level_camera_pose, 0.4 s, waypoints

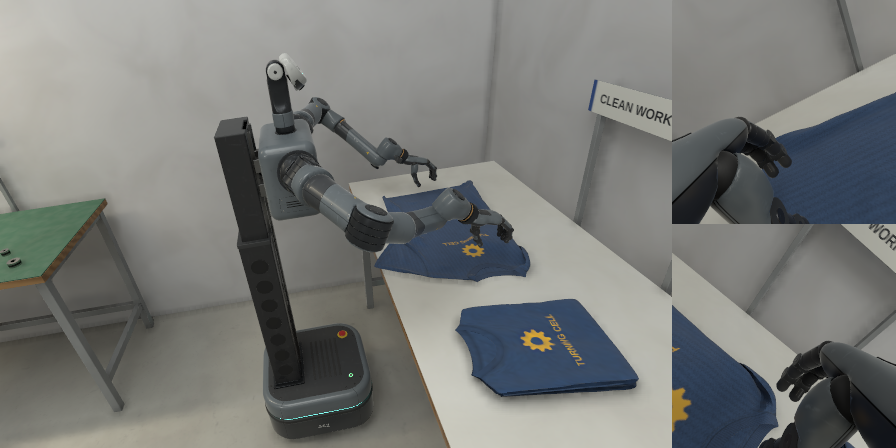R 407 726 1058, 23 97 5, 96 -23 17, 52, tips 17 12 124, 27 81 124, 6 81 125, -16 81 121. L 308 756 1582, 27 95 -15, -94 23 -23, 52, tips 17 -12 124, 27 -81 125, 6 -81 125, -16 -81 121. Base. Camera 1655, -5 51 86, 99 11 0
R602681514523597505596477517052t500500500i500500500m500500500r500500500 L577689645527595485406523477052t500500500i500500500m500500500r500500500 B500500500

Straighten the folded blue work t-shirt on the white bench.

R600682514521598505596478517052m500500501 L550690654500600500401500483052m500499500
